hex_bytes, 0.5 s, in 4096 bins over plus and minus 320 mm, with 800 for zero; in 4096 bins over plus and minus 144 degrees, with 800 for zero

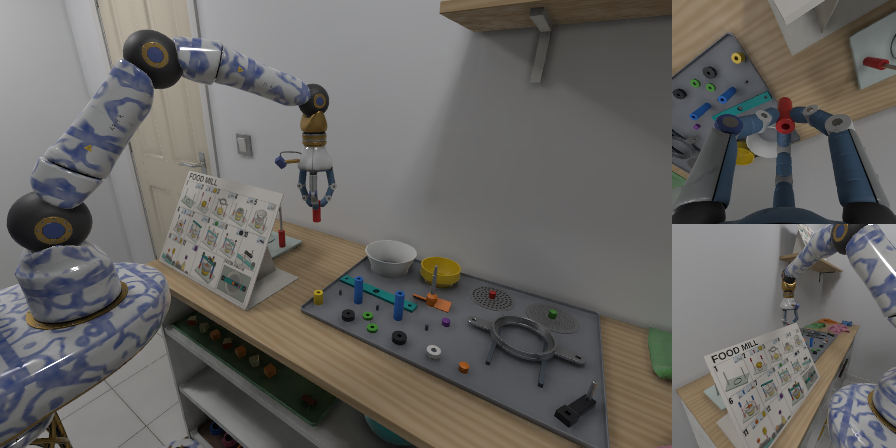R -51 274 814, 1 100 0, 7 0 100, 15, tips 0 -15 146, 14 8 146, -14 8 146. Base. Camera 504, 0 38 92, 100 0 0

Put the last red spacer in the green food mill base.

A97A557A07FC8006BEFEC800800800800800800800800800800800800
